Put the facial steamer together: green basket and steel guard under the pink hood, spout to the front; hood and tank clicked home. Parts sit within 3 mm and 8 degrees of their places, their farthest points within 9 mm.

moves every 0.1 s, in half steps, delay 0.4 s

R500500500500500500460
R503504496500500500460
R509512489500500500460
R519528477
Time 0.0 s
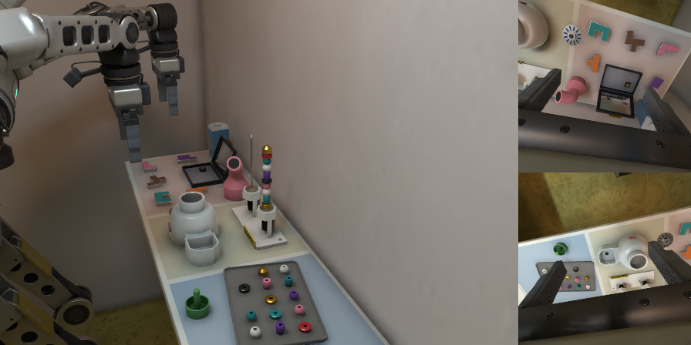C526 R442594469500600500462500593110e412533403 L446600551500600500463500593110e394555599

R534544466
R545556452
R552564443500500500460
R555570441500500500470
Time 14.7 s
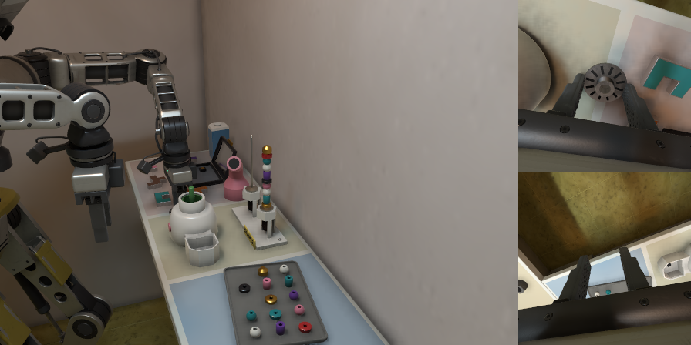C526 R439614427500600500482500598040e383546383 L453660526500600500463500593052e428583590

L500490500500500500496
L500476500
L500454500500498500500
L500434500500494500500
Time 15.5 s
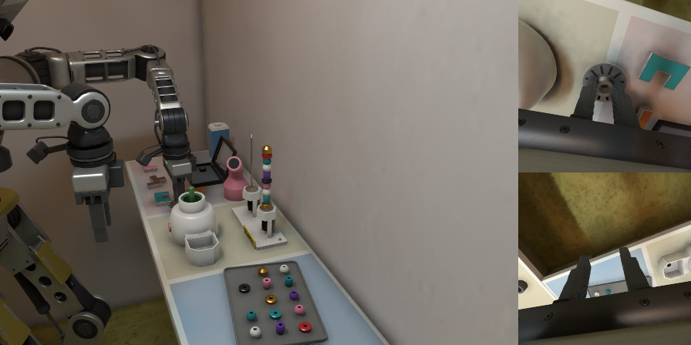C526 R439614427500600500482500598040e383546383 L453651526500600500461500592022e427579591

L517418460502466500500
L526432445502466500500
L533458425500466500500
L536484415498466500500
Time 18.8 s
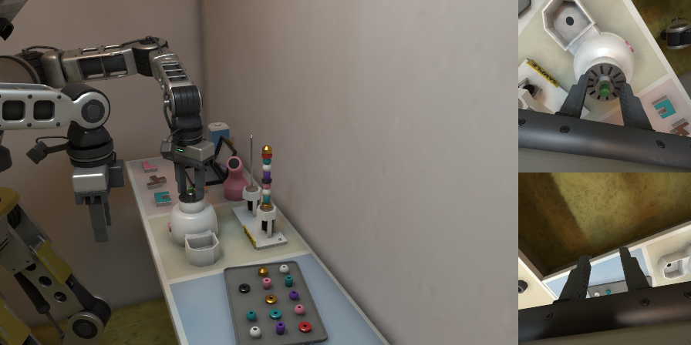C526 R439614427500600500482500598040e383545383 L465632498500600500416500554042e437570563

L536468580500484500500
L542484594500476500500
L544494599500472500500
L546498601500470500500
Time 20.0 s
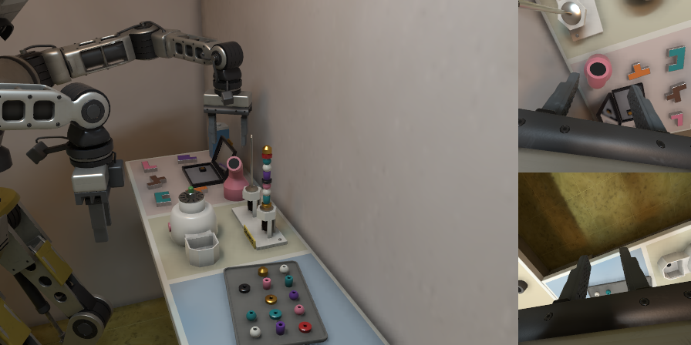C526 R439614427500600500482500598040e383546382 L486621545500600500401500512066e428566587

hold
hold
L500512498
L498528498500504500500
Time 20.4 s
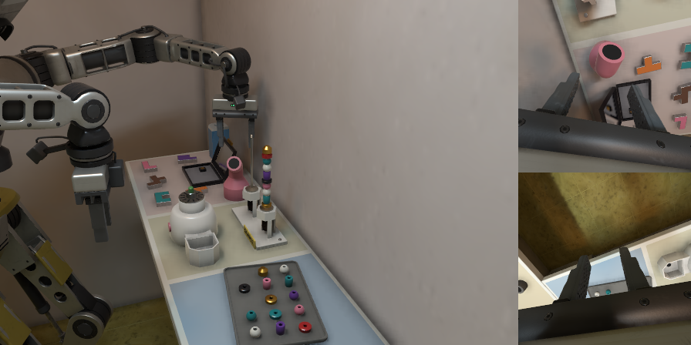C526 R439614427500600500482500598040e383546383 L488625549500600500400500506066e428568589

L498554498
L498572500
L500570500
L500558500
L500540500
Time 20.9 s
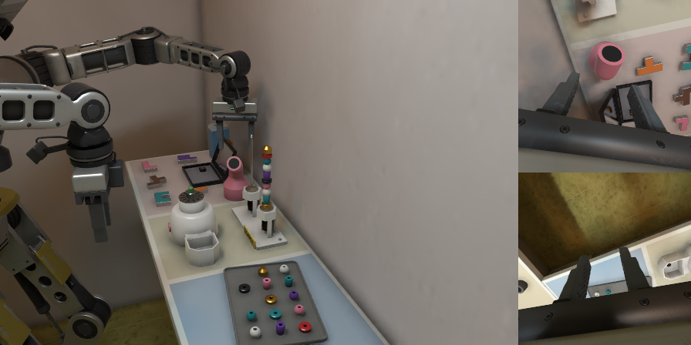C526 R439614427500600500482500598040e383546383 L488628549500600500400500508066e428570589

L500528500
L500514500
hold
hold
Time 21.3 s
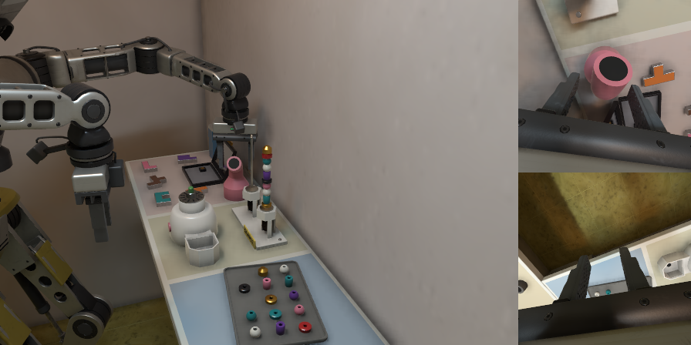C526 R439614427500600500482500598040e383546383 L488643549499600500400499508066e429577588

L500498500500500500460
L500500500500500500460
L500500500500500500460
L500500500500500500490
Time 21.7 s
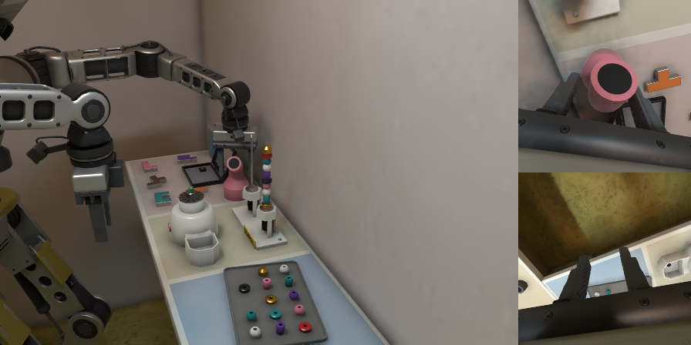C526 R439614427500600500482500598040e383546383 L488646549500600500400500508066e429578588

L500498500500500500490
L500488500500500500490
L500472500
L500446500500506500500
L500424498500516500500
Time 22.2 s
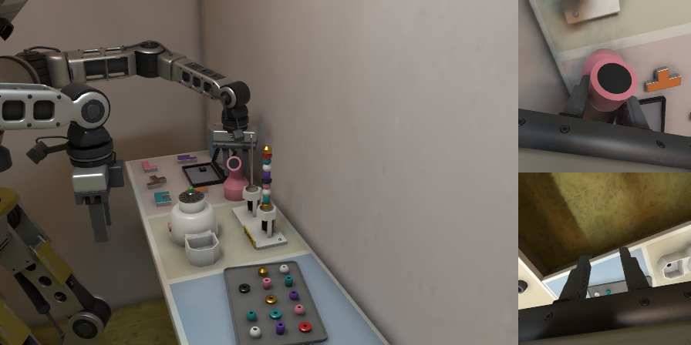C526 R439614427500600500482500598040e383546383 L488646549500600500400500508037e429578588

L499410494500526500500
L497406488500534500500
L491406479500538500500
L486410467500538500500e500454484
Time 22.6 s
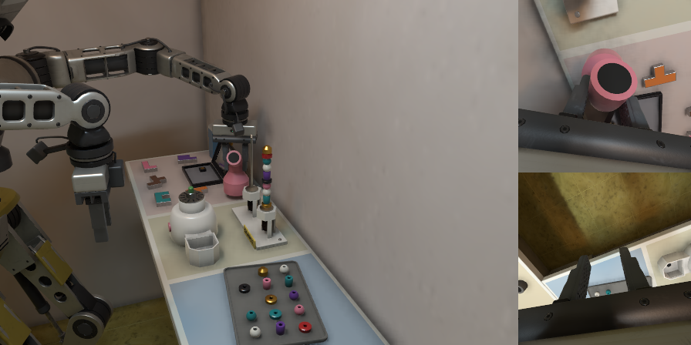C526 R439614427500600500482500598040e383546383 L488638549500600500401500511037e429573589

L478424452500538500500
L472440437500538500500
L467464423500540502500
L463482414500540502500
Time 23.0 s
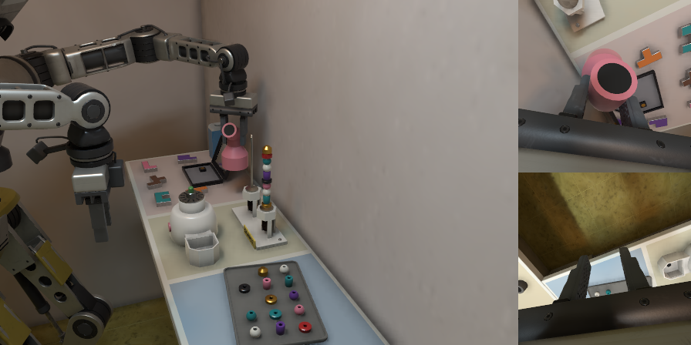C526 R439614427500600500482500598040e383546383 L487618546500600500407500536037e428564587

L461494412500538500500
L459498412500538500500
L459502412500538500500
L461504412500538500500
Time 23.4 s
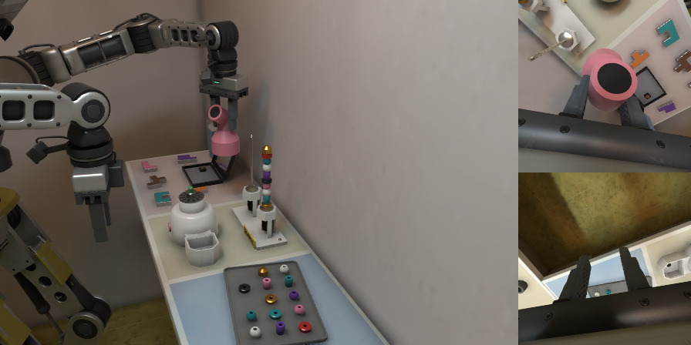C526 R439614427500600500482500598040e383546383 L480607532500600500421500561037e430560581

L464508416498538500500
L467512423498538500500
L477516446500530500500
L488516471500522500500
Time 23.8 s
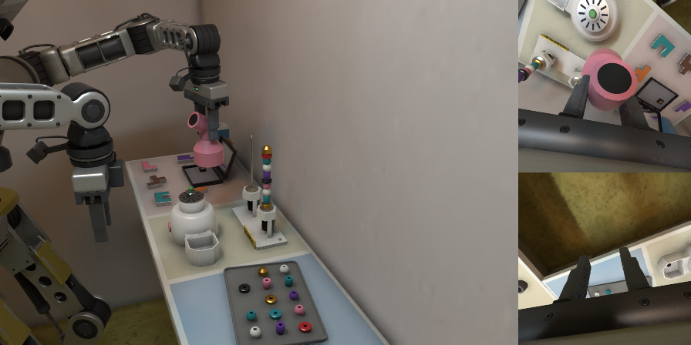C526 R439614427500600500482500598040e383546383 L472606513500600500442500581037e433559571

L495512491
L498504498
L500500500500500500500
hold
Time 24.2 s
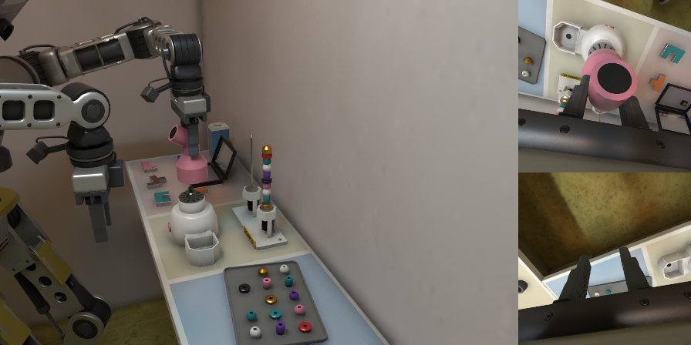C526 R439614427500600500482500598040e383546383 L466609499500600500463500593037e435561563

hold
L500508500
L500520500
L500534500e502510502
L500542500e502512504
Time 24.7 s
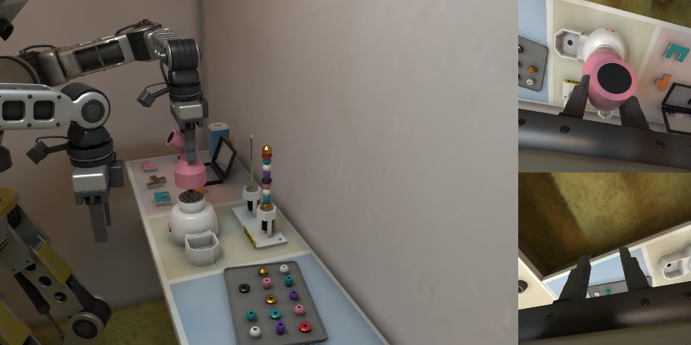C526 R439614427500600500482500598040e383546383 L465610498500600500466500594037e435561563

L500540500
L500532500
L500528502
L500526500
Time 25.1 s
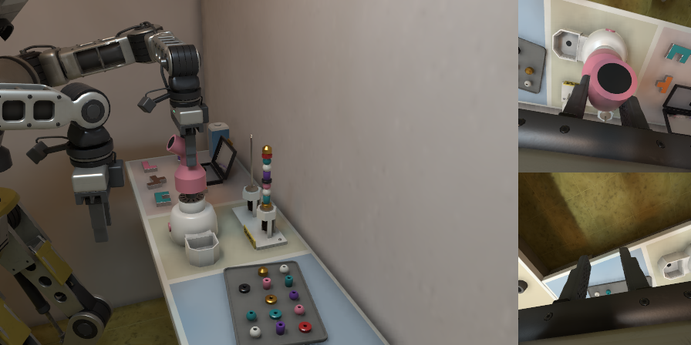C526 R439614427500600500482500598040e383546383 L465614498500600500466500594037e435562563

L500526500
L500526500500502500500
L500526500
L500526500
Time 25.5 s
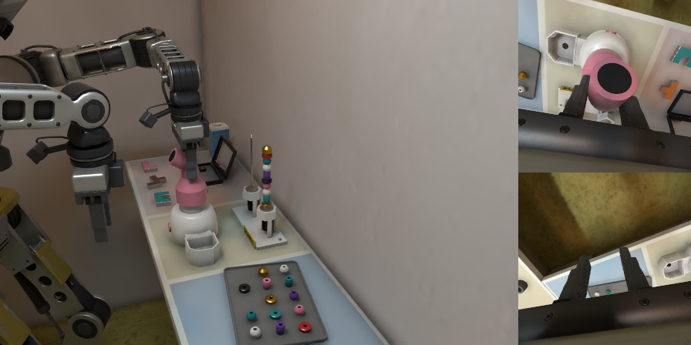C526 R439614427500600500482500598040e383545382 L465622498500600500466500594037e436566564

L500534500
L500542500
hold
L500542500
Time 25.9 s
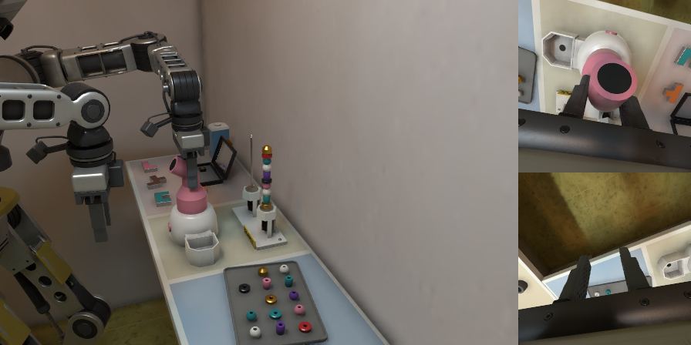C526 R439614427500600500482500598040e383545382 L465626498500600500467500594037e436568564

hold
hold
L500530500
L500520500
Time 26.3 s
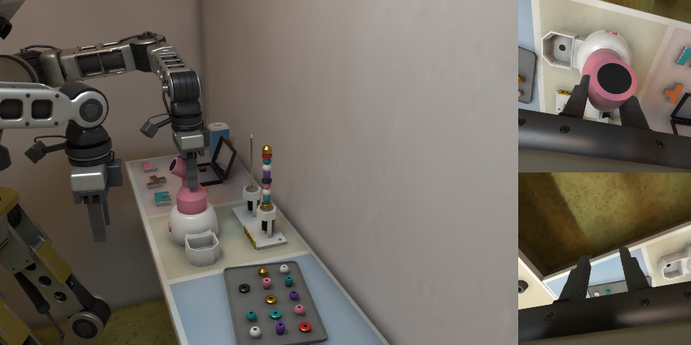C526 R438614427500600500482500598040e383545383 L465626498500600500467500594037e436568563

L500508500
L500498500
L500496498
hold
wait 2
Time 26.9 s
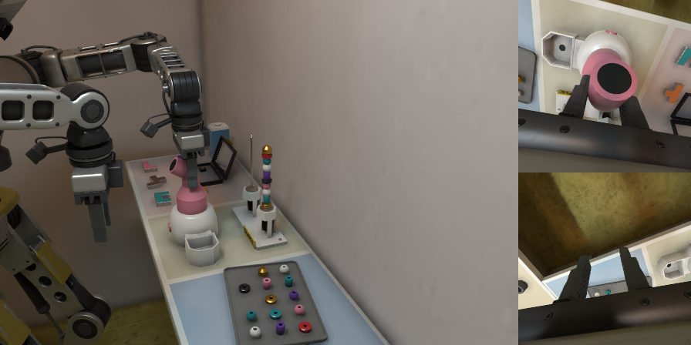C526 R439614427500600500482500598040e383546382 L465626498500600500467500594037e436568564

L500500500500500500500
hold
hold
hold
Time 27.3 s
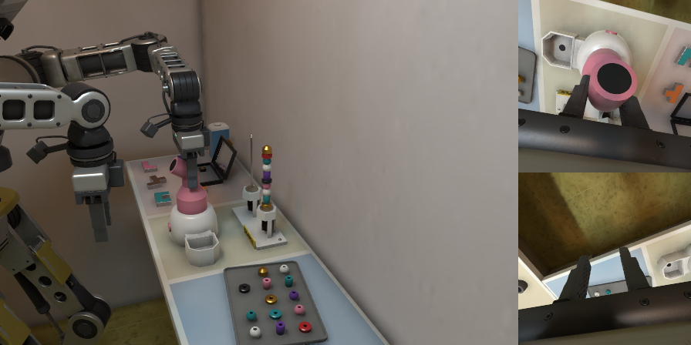C526 R439614427500600500482500598040e383545382 L465626498500600500467500594037e436568564

L500500500500500500519
hold
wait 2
L500500500
L500490500
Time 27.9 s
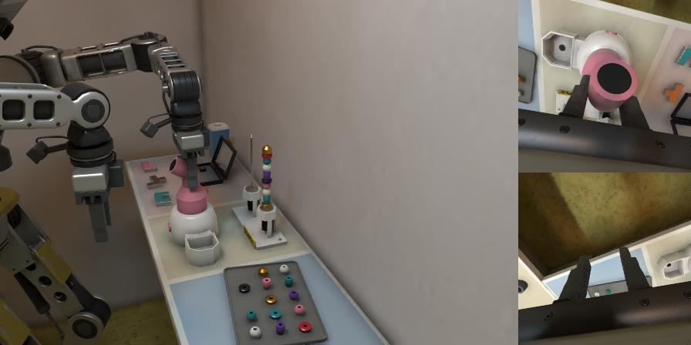C526 R439614427500600500482500598040e383545383 L465626498500600500467500594042e436568564

L500476500
L500452500
L500432500500500502514
L500420502
L499420506
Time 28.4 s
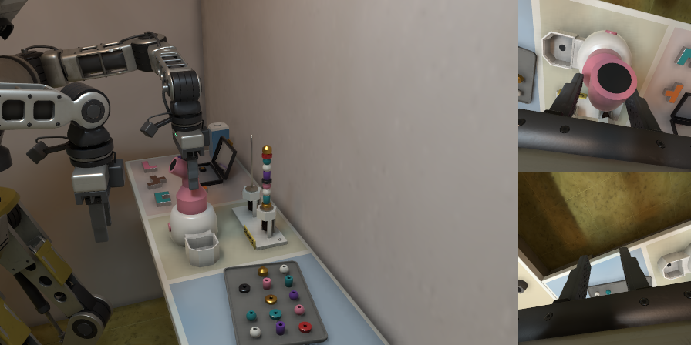C526 R439614427500600500482500598040e383545383 L465625498500600500467500594056e436568564

L498436531
L495460559
L494486585500498500500
L494504599
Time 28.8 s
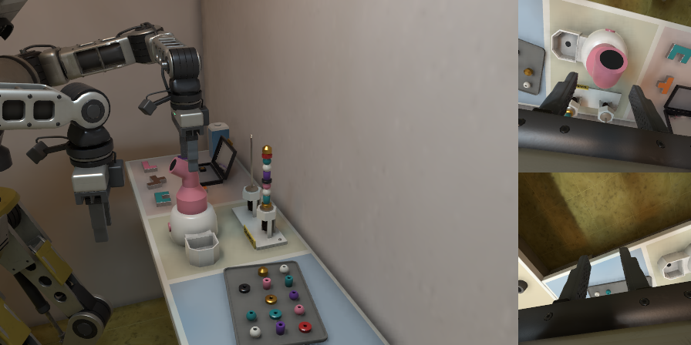C526 R439614427500600500482500598040e383545383 L465612498500600500467500594070e435562563

L493516606500498500500
L493520606
L493522606500498500500e458514584
L493522606502496502500e453512578
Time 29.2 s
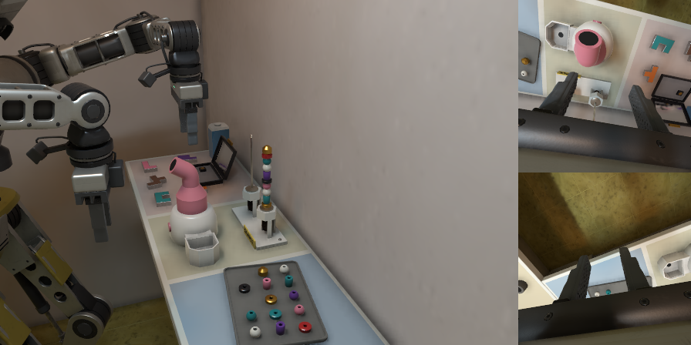C526 R439614427500600500482500598040e383545382 L465603509500600500466500594070e432558573

L493520606
L493520606500498500500
L493522606500498500500
L493522606
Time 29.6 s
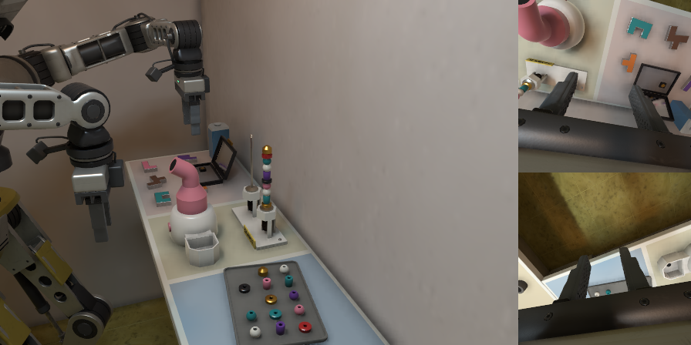C526 R439614427500600500482500598040e383546382 L463607532500600499465501594070e425562592

L495522605502498500500
L497520605
L501520605500496500500
L507522604
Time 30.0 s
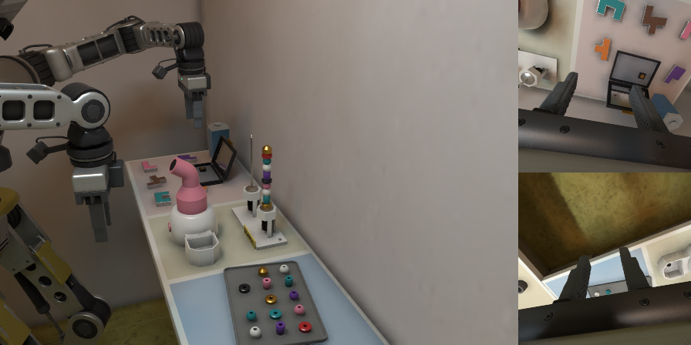C526 R439614427500600500482500598040e383545382 L461612558500600500463500593070e410567611

L513522605e464506520
L518520603502498502500
L526520602
L532524599500498500500
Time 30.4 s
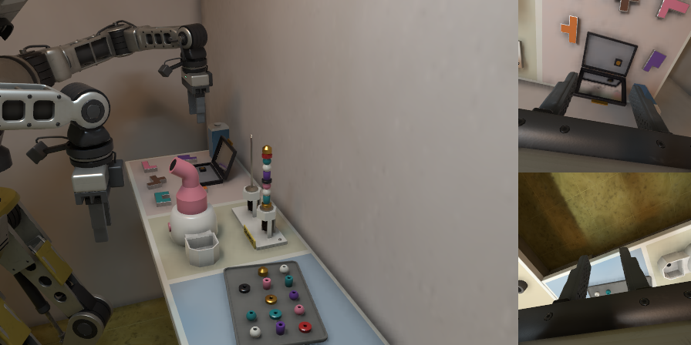C526 R439614427500600500482500598040e383545382 L461616580500600500461501592070e399572619

L531530587
L527538569502498498500
L519538544502498500500
L511530521
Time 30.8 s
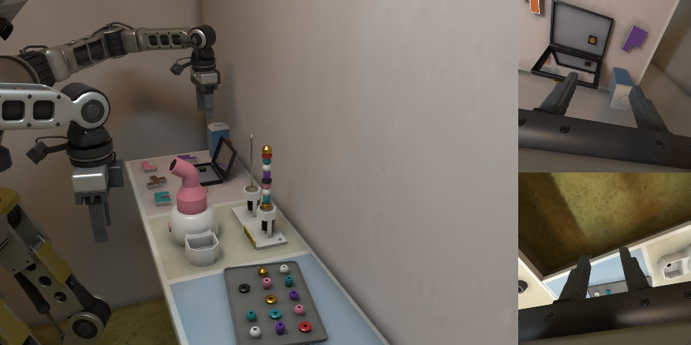C526 R439614427500600500482500598040e383545382 L466621602499600500460500592070e397573620

L503516506
L500506500
hold
hold
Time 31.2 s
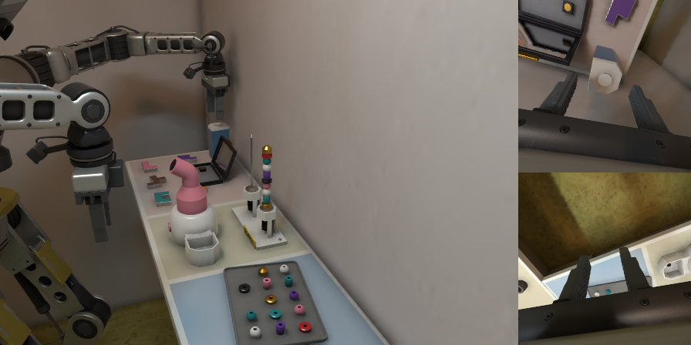C526 R439614427500600500482500598040e383545382 L470628615499600500459500591070e399575619

L500508498500498500500
L498520498
L498538498500498500500
L500548498
L500548498
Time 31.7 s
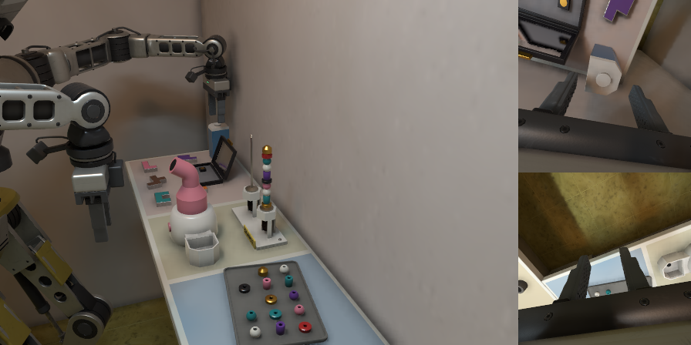C526 R439614427500600500482500598040e383545382 L471630616500600500459500591070e399575619

L500538498
L500528500
L500520500
L500512500
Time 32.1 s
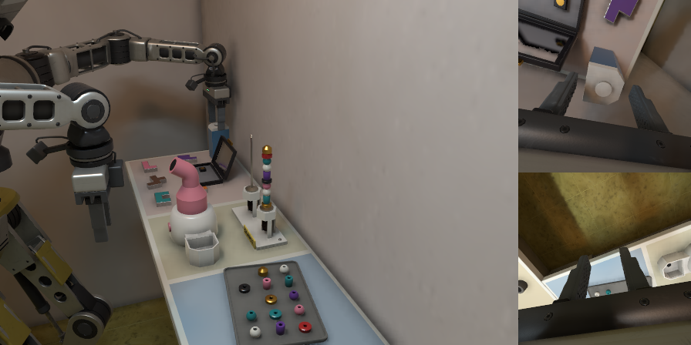C526 R439614427500600500482500598040e383545382 L470638615499600500458500591070e399578619

hold
L500500500
L500498500500500498460
L500498500500500498460
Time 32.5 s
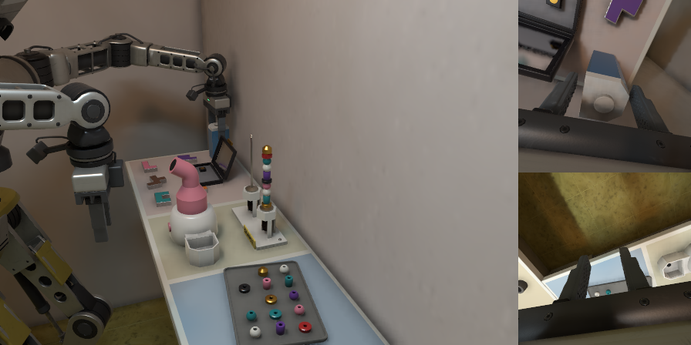C526 R439614427500600500482500598040e383545382 L470644615500600500458500591070e399579619

L500500500500500500460
L500500500500500500490
L500498500500500500490
L500488500500500500490
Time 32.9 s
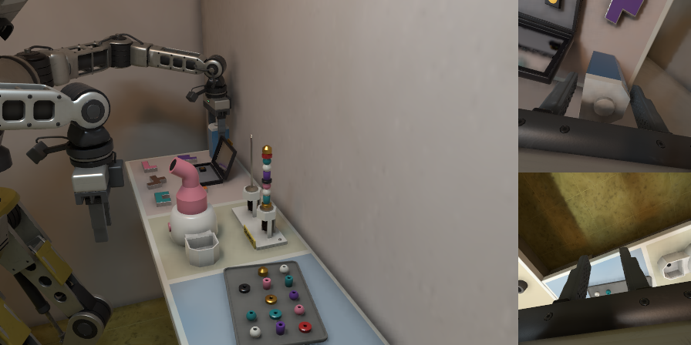C526 R439614427500600500482500598040e383545382 L470644615500600500458500591065e399579619

L500474498
L489452493500498500500
L478436485500496500500
L467432476500486500500
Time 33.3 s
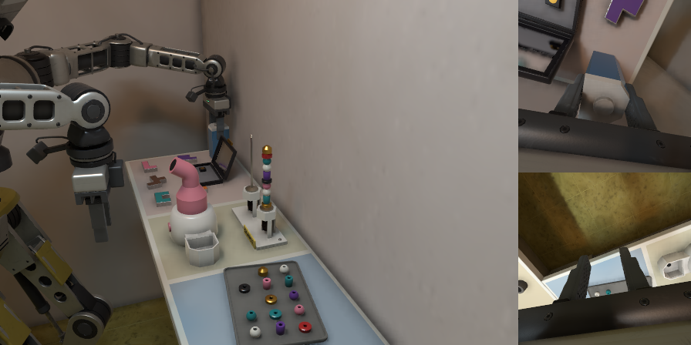C526 R439614427500600500482500598040e383545382 L470644615500600500458500591049e399579619

L462436470500476500500
L463438462500468502500
L468440455500464502500
L481446444500462500500e502482498
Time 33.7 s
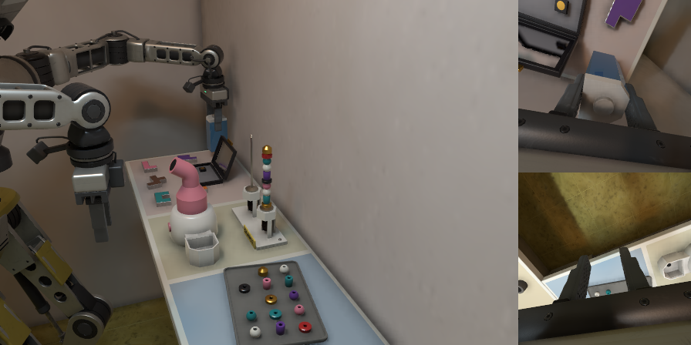C526 R439614427500600500482500598040e383545383 L467633613501600500455500590049e394576621

L494454434498462500500e515480492
L507460429498462500500e532480484
L513466426500462500500
L519468425500462500500
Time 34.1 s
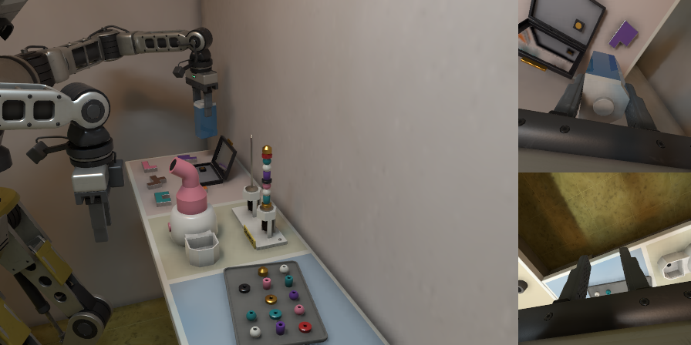C526 R439614427500600500482500598040e383545383 L460621606500600501438499578049e391575623

L523470425500460500500
L525474426500460500500
L525476424500462500500
L525476426500462500500
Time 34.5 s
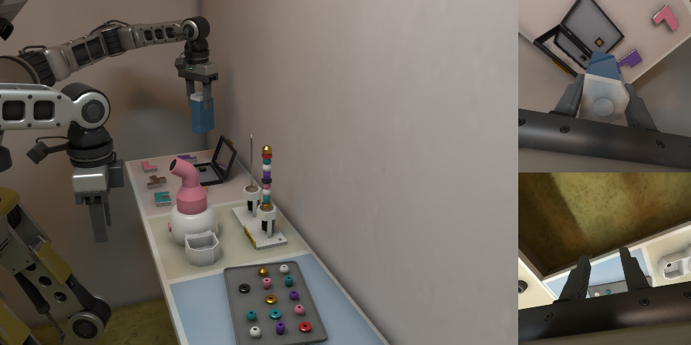C526 R439614427500600500482500598040e383546383 L461612591500600500419500558049e396571620

L525474424500462498500
L527474424498462498500e543474455
L527474426498462500500
L525476426500460500500
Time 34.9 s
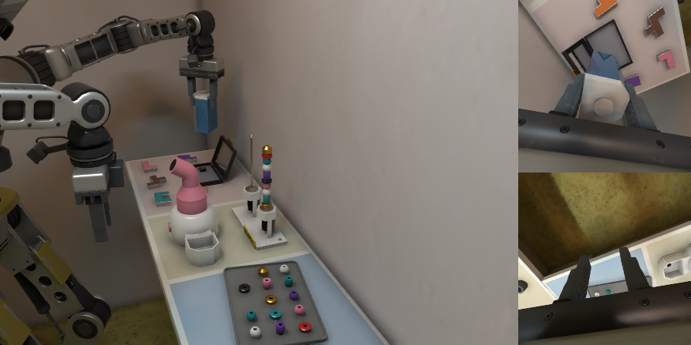C526 R439614427500600500482500598040e383546383 L466606575500600501405499532049e407567613

L525476426500460498500
L525474424500462498500
L525474424500462500500
L523476425500462500500
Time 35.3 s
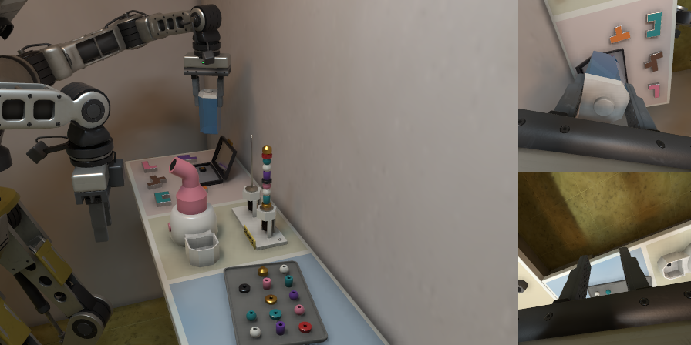C526 R439614427500600500482500598040e383545383 L472600557499600500400499501049e419560600

L521476425500462498500
L519478423500462498500
L517480421500462500500
L512484420500462500500
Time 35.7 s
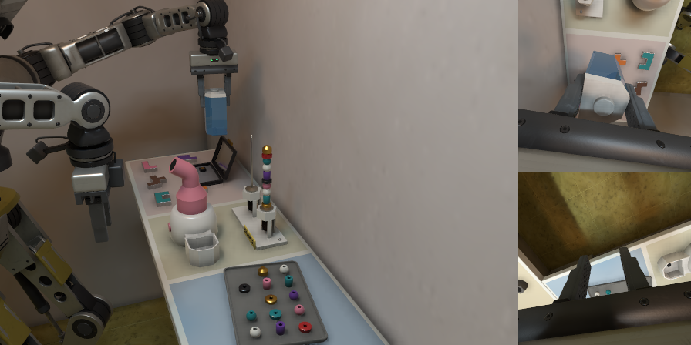C526 R439614427500600500482500598040e383545383 L478595541499600500404499472049e427556586

L506484419500462500500
L502486419500462498500
L498488418500462498500
L492492418500462500500
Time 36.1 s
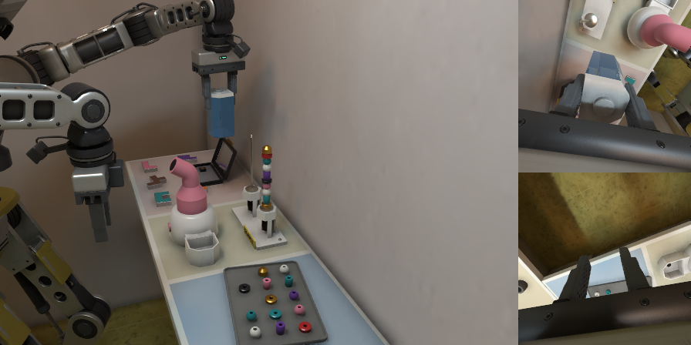C526 R439614427500600500482500598040e383545383 L481590524499600500416500446049e431553570

L488494419500462500500
L484498419500462500500
L480504422500462498500
L479518426500462498500
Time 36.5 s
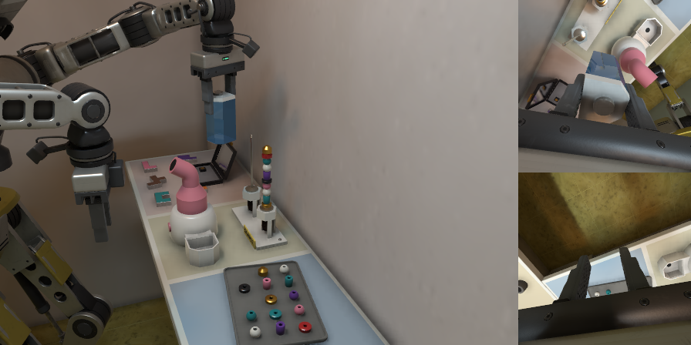C526 R439614427500600500482500598040e383545383 L482588506500600500434500425049e432551554

L480532432500462500500
L485552441500462500500
L489564455500462500500
L492574471498462500500e507526493
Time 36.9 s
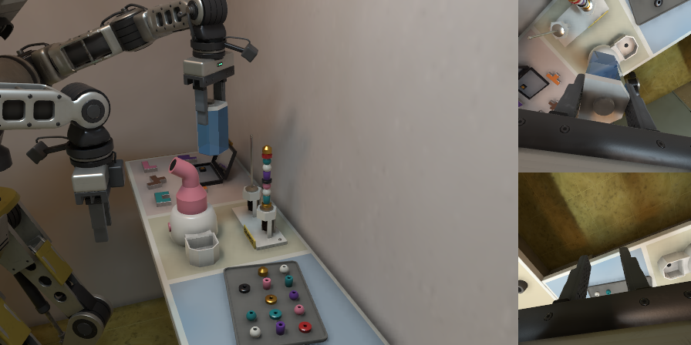C526 R439614427500600500482500598040e383545383 L478588491500600500455500411049e431551543

L494578483498462500500
L497582492500462500500
L500582498500462500500
L500580500500462500500
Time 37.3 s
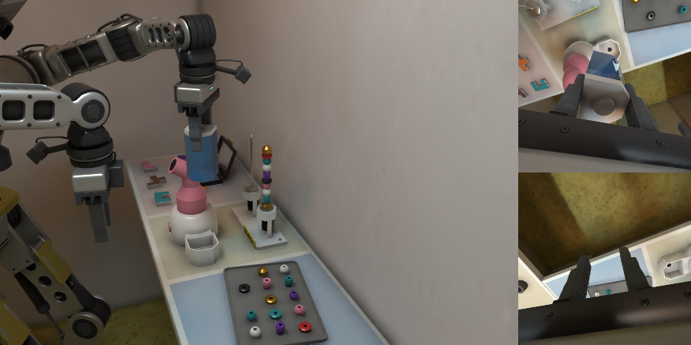C526 R439614427500600500482500598040e383545383 L475600478500600500485500401049e432556534

L500574500500464500500
L500556500500470498500
L500536500500478498500
L500516500
